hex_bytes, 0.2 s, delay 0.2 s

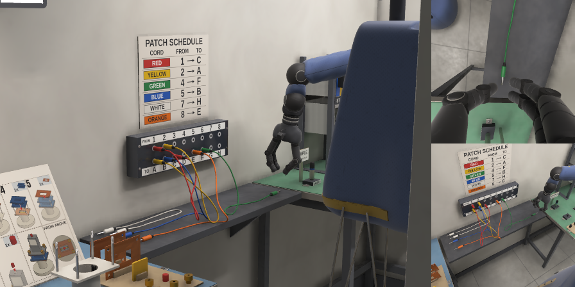R 247 554 2494, -16 98 13, -83 -20 52, 21, tips 0 -23 176, 15 21 178, -15 21 178. Base. Camera 1481, 0 18 98, 100 0 0

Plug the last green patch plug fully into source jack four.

8388178EA88A81C82EDB5800800800800800800800800800800800800
